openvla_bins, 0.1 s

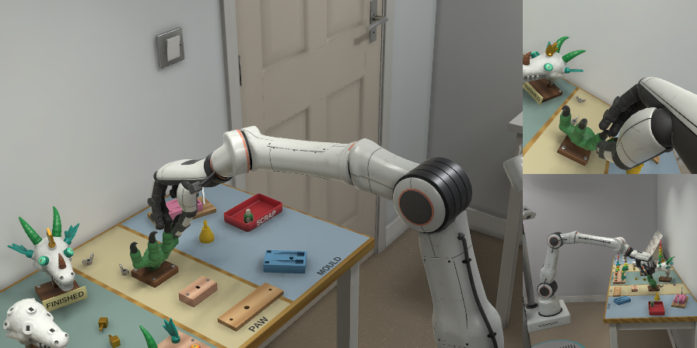R -198 109 1686, -20 82 53, -75 -48 46, 18, tips 21 46 177, 34 85 178, 9 85 178, -14 57 94, -31 56 84. Camera 1810, -4 -88 -47

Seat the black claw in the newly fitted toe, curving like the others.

128 128 128 128 128 128 15 128 131 128 128 126 128 128 126 128 128 128 128 128 128 128
